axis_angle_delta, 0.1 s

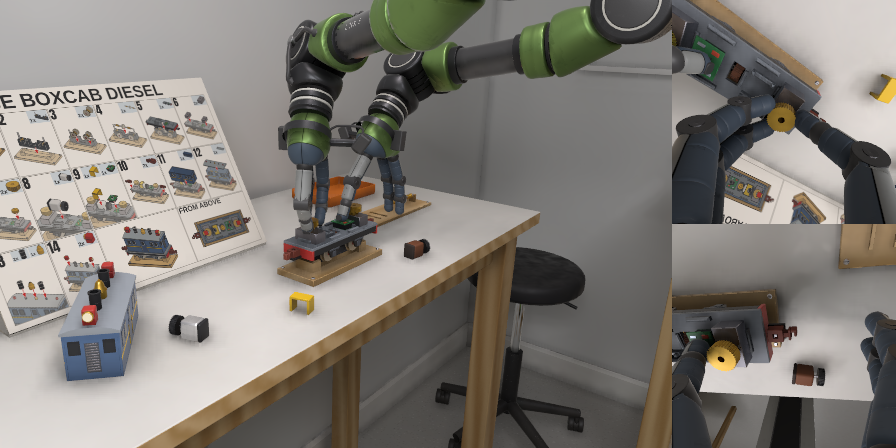R 554 -96 68, 1 14 -99, -2 -99 -14, 126, tips 0 -75 145, 12 74 146, -12 74 146. L 554 59 87, 3 -5 -100, -47 88 -5, 15, tips 0 16 145, 12 -16 146, -12 -15 146. Base. Camera 26 689 351, 58 -76 -31, -79 -61 2

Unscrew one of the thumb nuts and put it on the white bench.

right position: -0.2 -0.3 -0.7; rotation: -0.98 0.18 -0.10 2.2; gripper: 11.7; thumb: 0.0 1.4 0.4; index: 0.0 0.0 0.0; middle: 0.0 0.0 0.0
left position: -0.1 -0.2 0.0; rotation: -0.01 0.01 1.00 35.5; gripper: 0.0; thumb: 0.0 -0.9 -0.3; index: 0.0 0.5 -0.2; middle: 0.0 0.5 -0.2
base: 0.0 0.0 0.0
